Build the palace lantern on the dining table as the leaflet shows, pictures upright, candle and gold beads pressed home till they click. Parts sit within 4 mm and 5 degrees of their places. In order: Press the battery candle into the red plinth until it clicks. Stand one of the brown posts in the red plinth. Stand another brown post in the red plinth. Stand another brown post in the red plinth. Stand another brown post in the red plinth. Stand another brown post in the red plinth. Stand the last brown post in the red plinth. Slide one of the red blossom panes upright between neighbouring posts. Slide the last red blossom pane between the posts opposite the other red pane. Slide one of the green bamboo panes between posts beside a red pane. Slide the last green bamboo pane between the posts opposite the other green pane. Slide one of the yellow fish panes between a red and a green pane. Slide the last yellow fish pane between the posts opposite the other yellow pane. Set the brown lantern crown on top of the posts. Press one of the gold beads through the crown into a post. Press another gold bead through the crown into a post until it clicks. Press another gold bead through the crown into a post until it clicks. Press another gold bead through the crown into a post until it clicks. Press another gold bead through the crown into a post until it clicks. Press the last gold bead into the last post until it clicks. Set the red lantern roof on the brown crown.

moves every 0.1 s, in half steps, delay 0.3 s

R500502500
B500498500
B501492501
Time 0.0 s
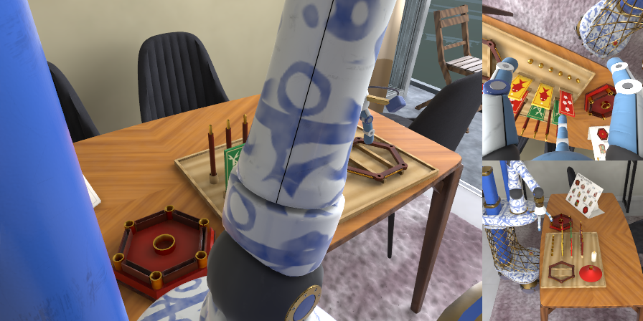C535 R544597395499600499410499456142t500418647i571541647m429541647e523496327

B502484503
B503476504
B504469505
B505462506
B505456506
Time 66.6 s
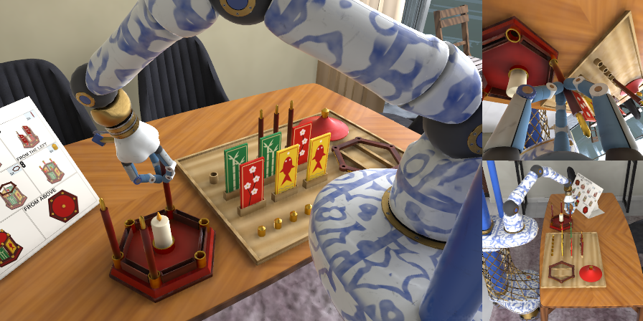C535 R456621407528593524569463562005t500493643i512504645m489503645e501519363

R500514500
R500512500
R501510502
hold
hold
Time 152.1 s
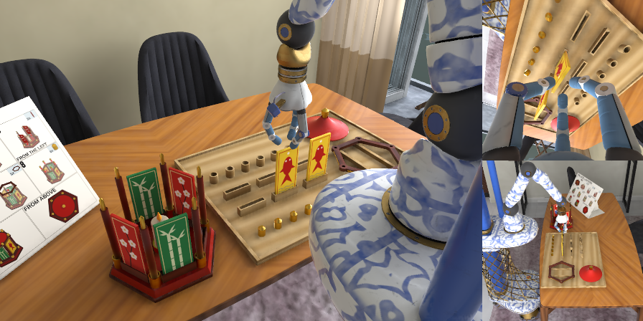C535 R526613431500600500448500585026t500478646i518510646m482511646e561487395

R498540501
R498532501
R500520500
hold
hold
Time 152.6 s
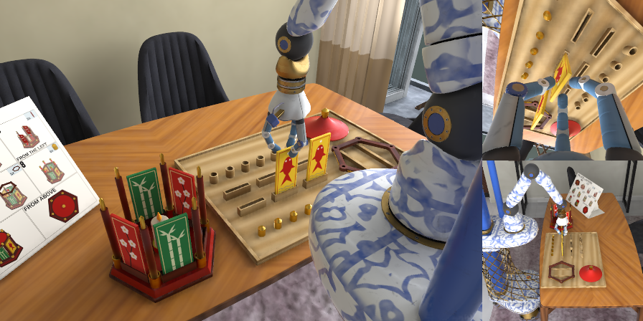C535 R526620431500600500448500585026t500478646i518510646m482511646e559490399

hold
Rt500504500i496498500m503498500
R501504497
Rt500504500i496498500m503498500
R502504499t500504500i496498500m504498500
Rt500504500i496498500m504498500
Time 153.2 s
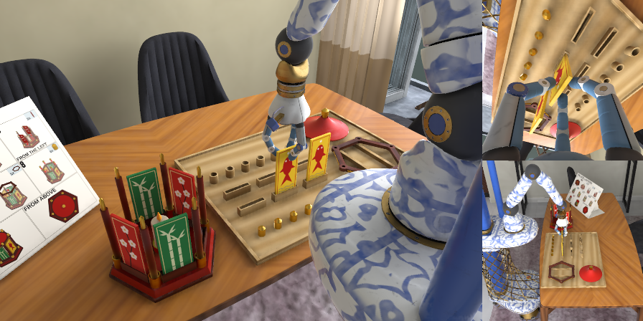C535 R526621431500600500448500585021t500481646i516509646m484509646e558491400

R500502500t500504500i496498500m504498500
Rt500504500i496497500m504498500
R500500500t500504500i496497500m504498500
R500500500t500499500i500499500m504497500
R499498498m504497500
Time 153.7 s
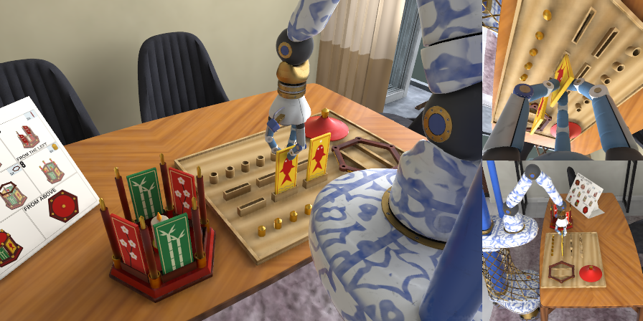C535 R526622430500600500448500585010t500486646i510507647m489507647e558491400

R499490498m505496499
R500482500t500502499i498499499m501498499
R502472499t500514493i484491490m514491490
R497460499500498500500t500525485i471484477m526484477
R492444494t500530479i468480469m532480467
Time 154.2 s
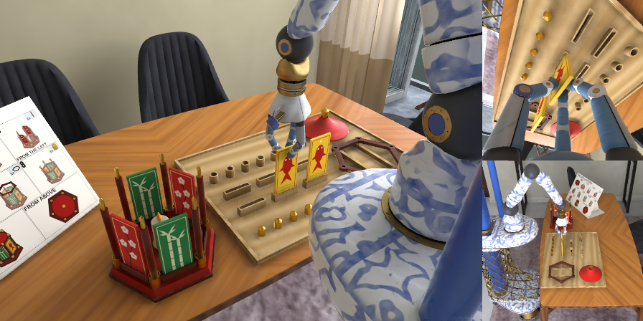C535 R526619430500600500448500585007t500485647i510506647m493504647e559490398

R480432492500494500500t500529480i469481469m532481468
R461428484499488498500t500528481m532481468
R440430474499484498500
R426438469498480501500
R421446466498478501500
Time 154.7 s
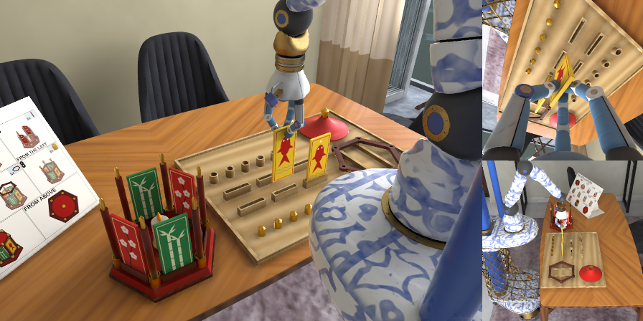C535 R521603429500600501444500583000t500488645i505504644m495504645e562483387

R416452466497474499500
R414456464499472498500
R413460462500470500500
R413462462498470501500
R412464461498470501500
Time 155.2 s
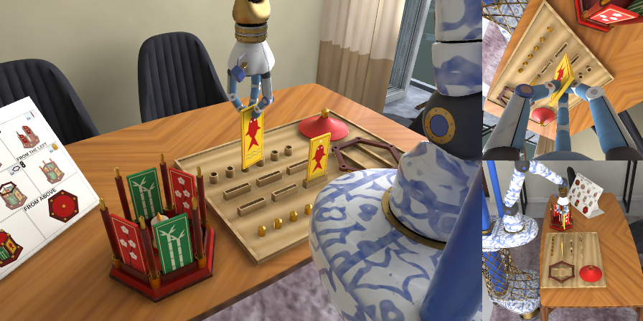C535 R502588421501600500429501570000t500488645i505504644m495504645e559482382

R413464458500468500500
R415462455500468500500e465516514
R416462453498468501500
R418464452498468501500
R418466448500468500500
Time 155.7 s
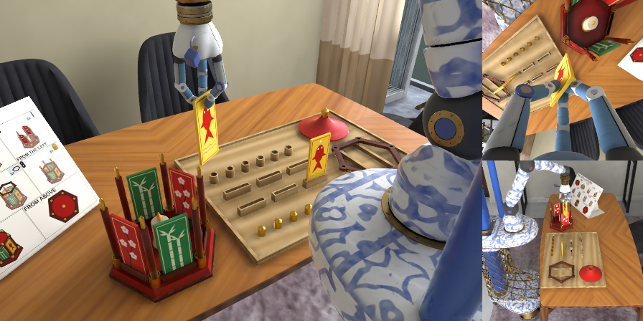C535 R476576409502600500410502544000t500489645i505504644m495504645e548486386

R418468446500470500500
R416472447500472500500
R417484448499472503500
R421496449499474503500
R434512457501480502500
